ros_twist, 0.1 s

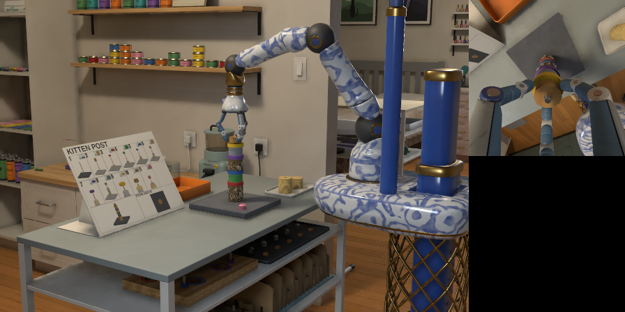R 516 126 254, 0 0 -100, -88 -47 0, 47, tips 0 -31 146, 27 16 147, -27 16 146. Base. Camera -749 2000 620, 55 -81 -19, -83 -56 0

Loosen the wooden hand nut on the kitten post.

twist: {linear: {x: 0.005, y: 0.003, z: 0.002}, angular: {x: 0.01, y: -0.01, z: 0.44}}
gripper: {position: 0.040}
thumb: {thumb_x: 0.000, thumb_y: 0.061, thumb_z: -0.010}
index: {index_x: -0.059, index_y: -0.039, index_z: -0.020}
middle: {middle_x: 0.056, middle_y: -0.039, middle_z: -0.020}
cmd_vel: {linear: {x: 0.000, y: 0.000}, angular: {z: 0.00}}
